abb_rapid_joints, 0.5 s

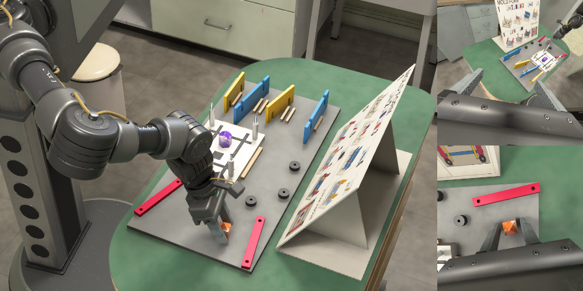R joints 93 47 -120 109 -52 -24 -34, 540 -330 36, 35 1 -94, 2 -100 0, 42. L joints 50 74 -25 111 -67 21 -107, 510 370 295, 43 -68 -59, -85 -53 0, 110. Torso joints 807. Base. Camera 821 -1314 1246, -21 70 -68, 96 28 -1
T_ROB_R: MoveAbsJ [93.5,47.1,-119.7,109.4,-52.4,-23.6,-33.9], vmax, fine, tool0;
T_ROB_R: g_MoveTo 42.3;
T_ROB_L: MoveAbsJ [49.9,74.3,-25.0,110.8,-67.2,21.1,-107.2], vmax, fine, tool0;
T_ROB_L: g_MoveTo 110.0;
Set_torso [806.8];
Set_base [0.0,0.0,0.0];

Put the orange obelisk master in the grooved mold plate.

T_ROB_R: MoveAbsJ [93.4,47.0,-119.7,109.3,-52.3,-23.5,-33.9], vmax, fine, tool0;
T_ROB_R: g_MoveTo 0.1;
Set_base [0.1,0.0,0.0];
